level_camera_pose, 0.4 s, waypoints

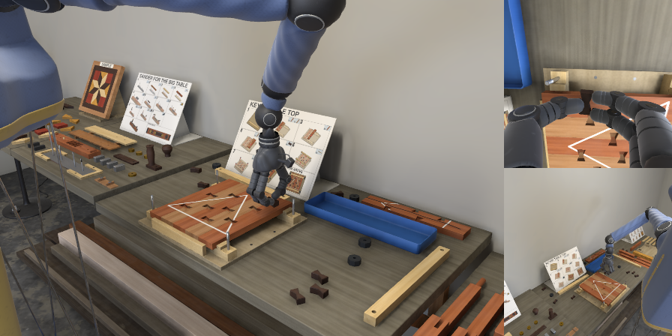R 43 624 1288, 2 100 2, -72 2 -69, 10, tips 0 -18 159, 15 15 160, -15 14 160. Base. Camera 724, -1 37 93, 100 2 0
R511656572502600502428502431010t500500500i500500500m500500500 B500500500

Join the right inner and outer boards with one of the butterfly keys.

R499660580502600502430503429000t500509495i500494497m500494497
